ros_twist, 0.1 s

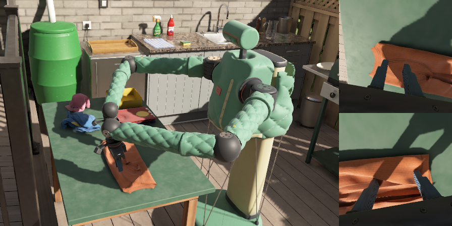R 773 -131 823, 0 0 -100, -1 -100 0, 70. L 830 219 909, -17 0 -99, 0 -100 0, 30. Base. Camera 1232 1521 1856, -40 -81 -44, -91 41 7

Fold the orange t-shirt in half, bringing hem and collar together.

right_twist: {linear: {x: -0.032, y: -0.012, z: -0.001}, angular: {x: 0.00, y: 0.00, z: 0.00}}
right_gripper: {position: 0.070}
left_twist: {linear: {x: 0.000, y: 0.000, z: 0.000}, angular: {x: 0.00, y: 0.00, z: 0.00}}
left_gripper: {position: 0.030}
cmd_vel: {linear: {x: 0.000, y: 0.000}, angular: {z: 0.00}}
